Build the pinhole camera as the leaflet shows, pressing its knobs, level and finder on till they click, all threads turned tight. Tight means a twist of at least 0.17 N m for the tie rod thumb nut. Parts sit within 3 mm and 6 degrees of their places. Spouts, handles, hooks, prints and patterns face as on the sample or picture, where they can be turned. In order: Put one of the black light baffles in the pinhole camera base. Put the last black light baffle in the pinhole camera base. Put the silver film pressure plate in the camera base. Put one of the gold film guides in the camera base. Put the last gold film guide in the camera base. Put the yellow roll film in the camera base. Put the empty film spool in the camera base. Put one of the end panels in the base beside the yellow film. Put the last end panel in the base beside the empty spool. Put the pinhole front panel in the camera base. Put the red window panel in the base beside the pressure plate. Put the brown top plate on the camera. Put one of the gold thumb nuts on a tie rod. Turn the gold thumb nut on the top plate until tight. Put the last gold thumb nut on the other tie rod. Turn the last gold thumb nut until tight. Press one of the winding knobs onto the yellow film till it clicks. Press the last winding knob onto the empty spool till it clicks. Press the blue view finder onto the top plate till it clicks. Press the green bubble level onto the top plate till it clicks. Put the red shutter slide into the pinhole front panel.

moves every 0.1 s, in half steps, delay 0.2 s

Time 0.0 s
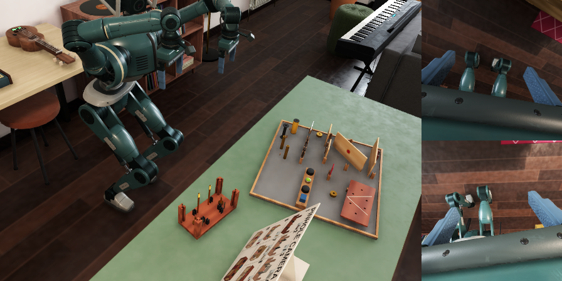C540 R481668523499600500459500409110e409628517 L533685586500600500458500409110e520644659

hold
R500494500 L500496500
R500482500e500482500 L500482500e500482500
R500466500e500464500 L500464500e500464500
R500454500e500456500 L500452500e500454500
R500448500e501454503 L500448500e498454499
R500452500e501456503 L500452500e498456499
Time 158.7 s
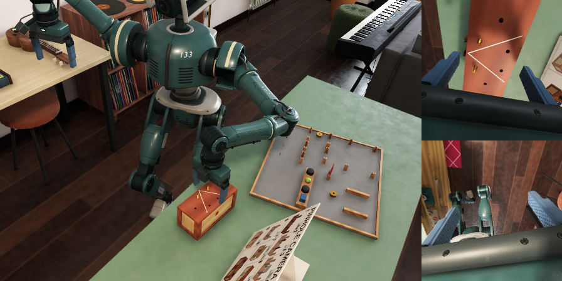C540 R393648507500600501405500530110e378608578 L518712436499600499575500434097e577674482

L500492500
hold
hold
B501498505
B503493519
B505487537
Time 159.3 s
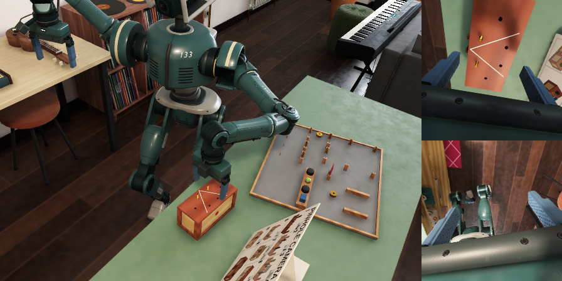C540 R393648507500600501405500530110e378608578 L518708436499600499575500434097e576672482

B507483551
B508482555
B508484549
B505488535
B502495516
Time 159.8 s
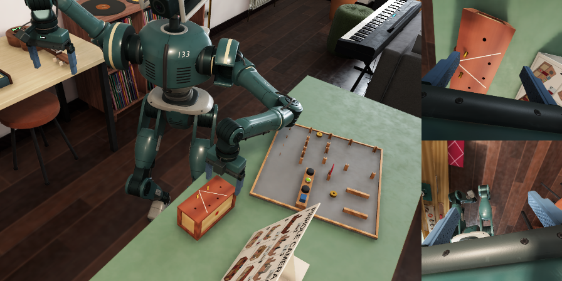C540 R396648493500600501401500516110e372608562 L530708441499600499583500445097e582672494

hold
hold
hold
hold
hold
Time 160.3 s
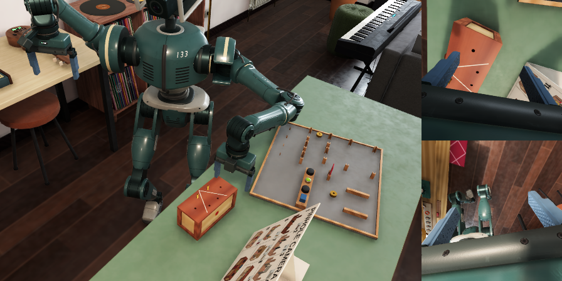C540 R399648487500600501401500510110e370608554 L536708444499600499587500450097e584672500

hold
L508492501500500500460
L520486504500498500460
L548492509500494500460
L574504516500490500464
L594514520500482500500
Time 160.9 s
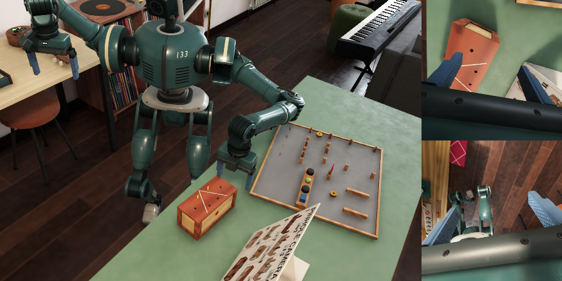C540 R399648487500600501401500510110e370608554 L538707444499600499587500451085e585671501

L602520521500474500500
L604524520500470500500
L607526519500470500500
L607528519500470500500
L606528521500470500500
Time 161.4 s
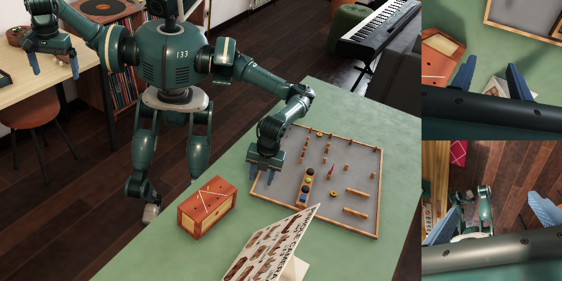C540 R399648487500600501401500510110e370608554 L562711449499600499595500468049e597671515

L604528520500470500500
L604528520500470500500
L604528520501470498500
L606528521501470498500
L607528519500470500500
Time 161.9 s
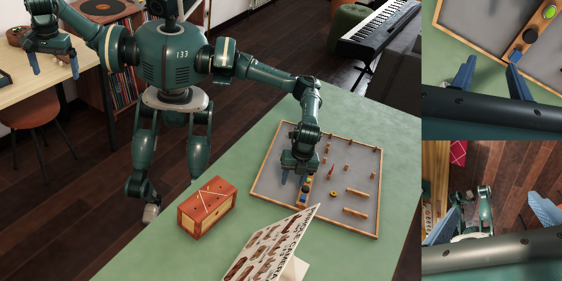C540 R399648487500600501401500510110e370608554 L591718454499600499600501496049e605671529

L604530520500472500500
L596530519501476498500
L586530517499478497500
L570528514498484499500
L554526512500492500500
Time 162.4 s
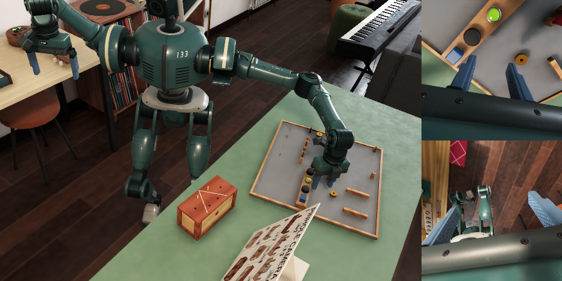C540 R399648487500600501401500510110e370608554 L619726459499600499597501522049e607670534

L533524505
L516520503
L506510500
hold
hold
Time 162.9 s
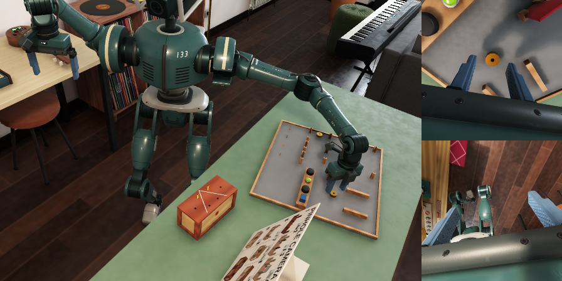C540 R399648487500600501401500510110e370608554 L632733462499600499596501530049e607672533

L498500499
hold
L500504500500500500484
L500512500
L497520501
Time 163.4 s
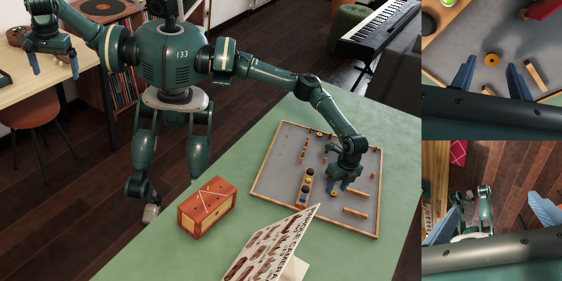C540 R399648487500600501401500510110e370608554 L632734462500600499596501530047e607672533

L497524501
L498520499
L500514500
L500508500
L501504498
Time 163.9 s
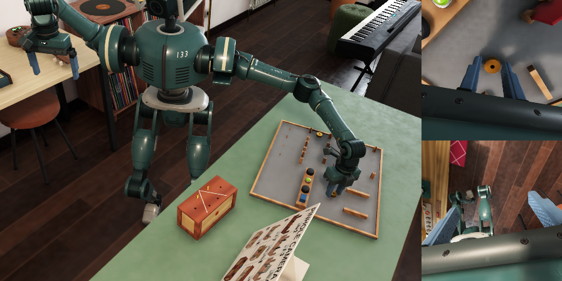C540 R399648487500600501401500510110e370608554 L631739462499600499596501530033e606673533

hold
L500500500
L500500500500500500468
hold
hold
hold
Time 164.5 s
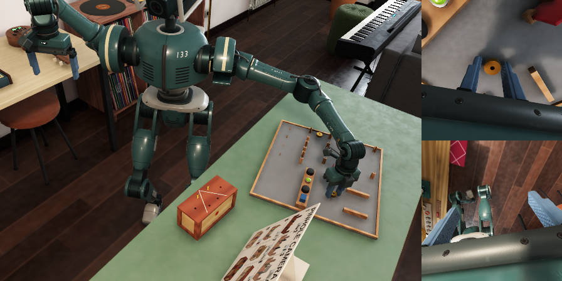C540 R399648487500600501401500510110e370608554 L632740462499600499596501530033e606674532

hold
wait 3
L496488500
L486476498
L464468493
L439468491500498500500
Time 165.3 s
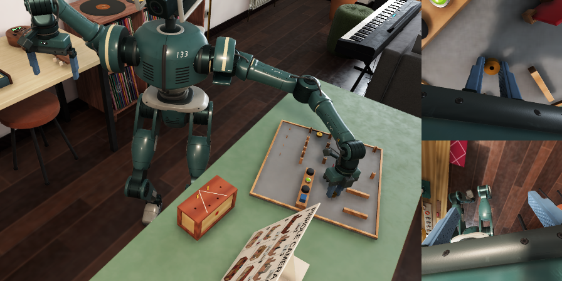C540 R399648487500600501401500510110e370608554 L631739462499600499596501530024e606673532

L417470487500496500500
L405470484500494500500
L399472483500494500500
L398474485502494501500e495494485
L398476485501494503500
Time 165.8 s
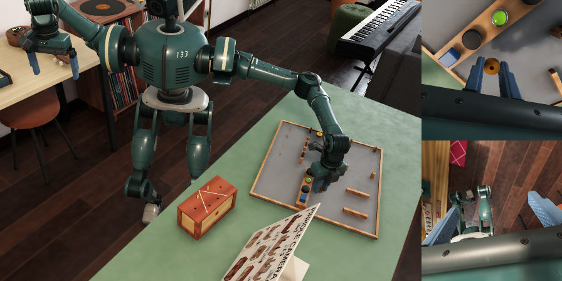C540 R399648487500600501401500510110e370608554 L614731459500600499595500532024e607671535

L398476485499494502500
L396478484500494500500
L396478484
L398476485502496501500
L398476485499494502500
